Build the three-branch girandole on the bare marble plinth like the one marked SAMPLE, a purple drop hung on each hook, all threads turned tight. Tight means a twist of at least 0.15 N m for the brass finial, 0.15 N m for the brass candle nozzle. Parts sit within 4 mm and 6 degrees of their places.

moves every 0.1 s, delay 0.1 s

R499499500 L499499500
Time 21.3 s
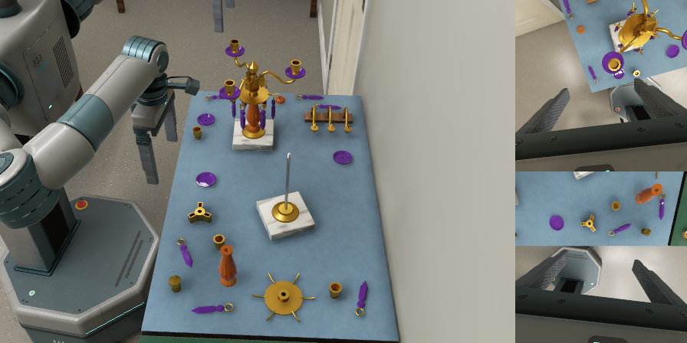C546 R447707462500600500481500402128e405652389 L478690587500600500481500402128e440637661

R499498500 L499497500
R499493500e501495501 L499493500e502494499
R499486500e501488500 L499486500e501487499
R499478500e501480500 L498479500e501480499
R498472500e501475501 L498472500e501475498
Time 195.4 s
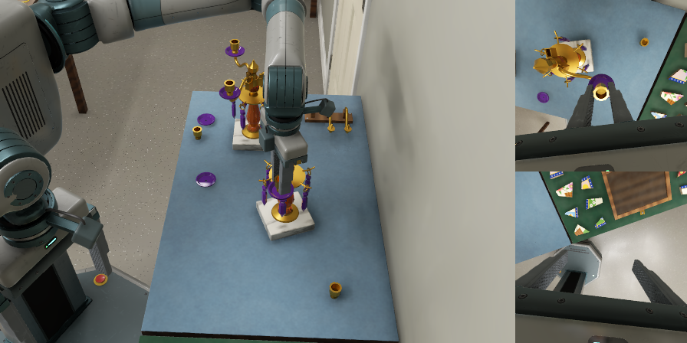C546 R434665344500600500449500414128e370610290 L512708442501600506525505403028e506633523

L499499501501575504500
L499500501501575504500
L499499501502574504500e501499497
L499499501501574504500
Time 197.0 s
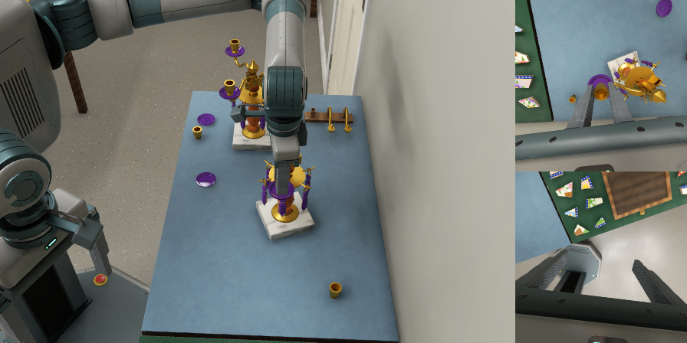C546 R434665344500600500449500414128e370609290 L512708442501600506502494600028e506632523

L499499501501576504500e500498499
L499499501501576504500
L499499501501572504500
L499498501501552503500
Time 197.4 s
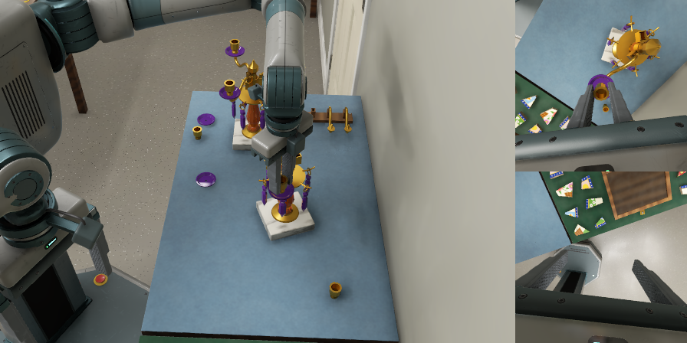C546 R434665344500600500449500414128e370610290 L512708442501600506577495563028e506632523

hold
hold
hold
hold
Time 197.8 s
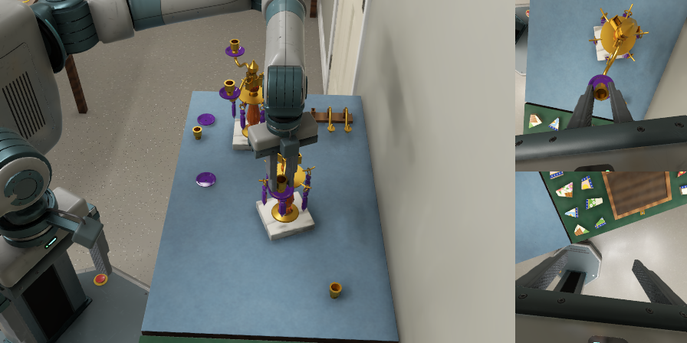C546 R434665344500600500449500414128e370610290 L512708442501600506594497533028e506633523

hold
L499499500500477498512
L499499500499453497500
L499499500499434496500e501501497
L499499501499428496500
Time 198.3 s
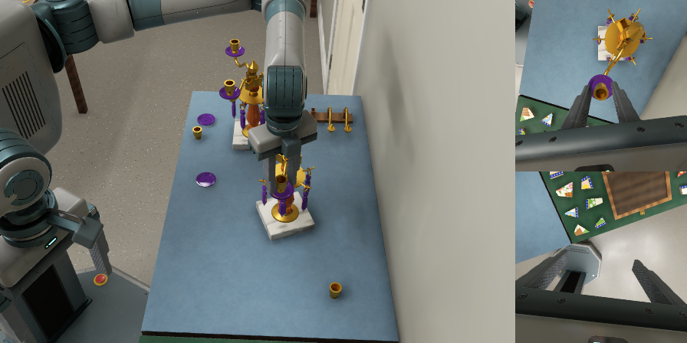C546 R434665344500600500449500414128e370610290 L512708442501600506586496552040e506633523

L499499501499426496500e500498497
L499500501499425496500
L499500500499425495500
L500498500499425495500
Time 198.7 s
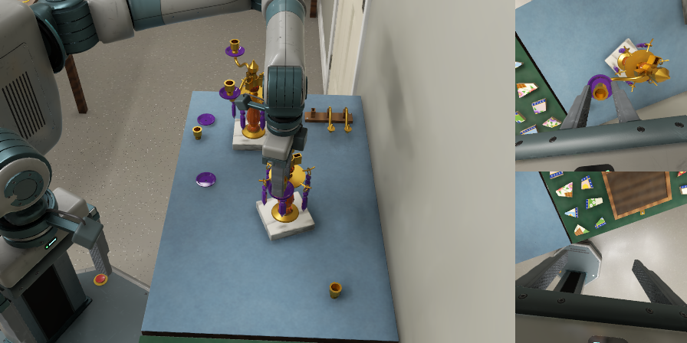C546 R434665344500600500449500414128e370611290 L512708442501600506519494598040e506633523

L499499500499425496500e501499497
L499499501499425496500
L499499501499425496500
L499500501499425496500e501500496
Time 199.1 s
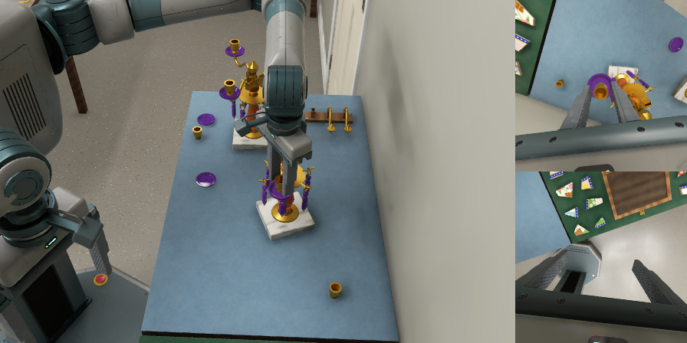C546 R434665344500600500449500414128e370610290 L512708442501600506439496579040e506633523

L499499500499425495500
L499499500499425495500
L498499500499426496500e501500496
L498499500499426496500
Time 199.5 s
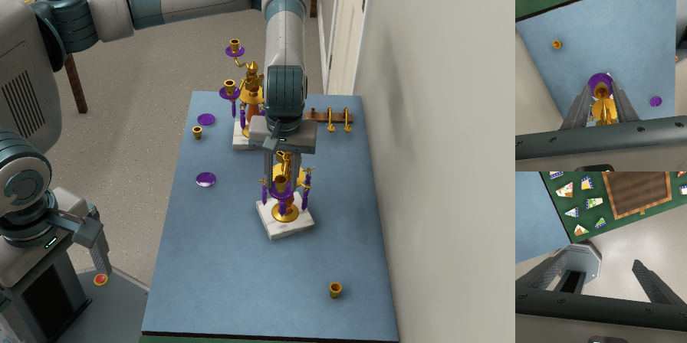C546 R434665344500600500449500414128e370610290 L512708442502600506400501506040e506633523

L499499500499425496500
L499499500499425496500e501500496
L499499501499425496500
L499499501499425496500e500496499
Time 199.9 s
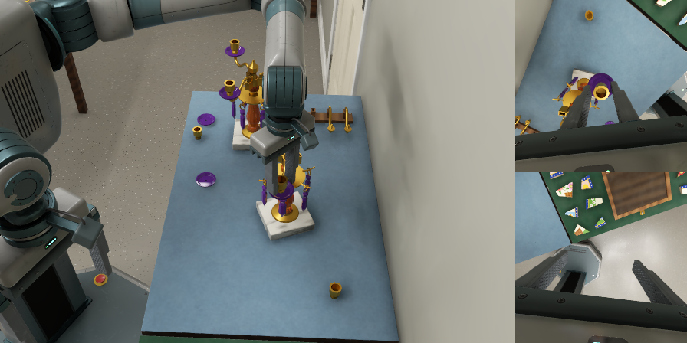C546 R434665344500600500449500414128e370610290 L512708442501600506430505429040e506633523

L499499501499425496500
L499499500499425495500
L499498500499425495500
L499499500499429496500e501501497
